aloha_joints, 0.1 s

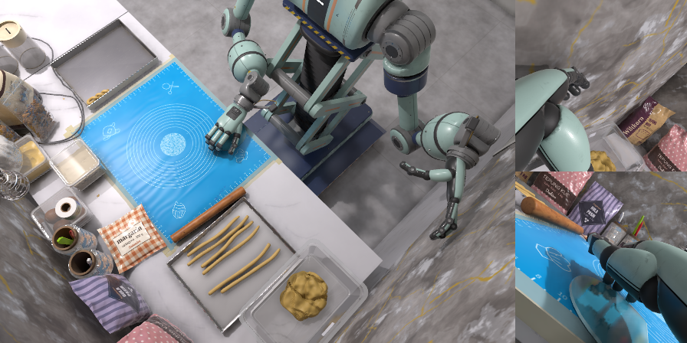R joints 14 18 -57 118 -36 -65 55, 486 2 -21, 56 6 -82, 81 18 56, 0, tips 64 95 80, 23 81 105, 5 87 111, -14 78 106. L joints -1 22 76 142 65 -89 66, 332 503 269, 85 -44 -29, -46 -89 -1, 96, tips 15 37 106, 21 -130 107, 4 -131 108, -13 -131 104. Torso joints 292. Camera 730 434 1063, -23 -25 -94, -73 68 0
[-0.026, 0.382, 1.324, 2.474, 1.143, -1.554, 1.158, 1.00, 0.015, 0.037, 0.106, 0.021, -0.130, 0.107, 0.004, -0.131, 0.108, -0.013, -0.131, 0.104, 0.244, 0.322, -0.989, 2.061, -0.622, -1.132, 0.961, 0.00, 0.064, 0.095, 0.080, 0.023, 0.081, 0.105, 0.005, 0.087, 0.111, -0.014, 0.078, 0.106, 0.292]

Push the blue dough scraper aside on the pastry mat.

[-0.026, 0.382, 1.324, 2.473, 1.143, -1.554, 1.157, 1.00, 0.015, 0.037, 0.106, 0.021, -0.129, 0.108, 0.004, -0.130, 0.109, -0.013, -0.131, 0.104, 0.248, 0.343, -1.032, 2.083, -0.639, -1.167, 0.990, 0.00, 0.064, 0.095, 0.080, 0.023, 0.080, 0.104, 0.005, 0.083, 0.111, -0.014, 0.079, 0.106, 0.292]
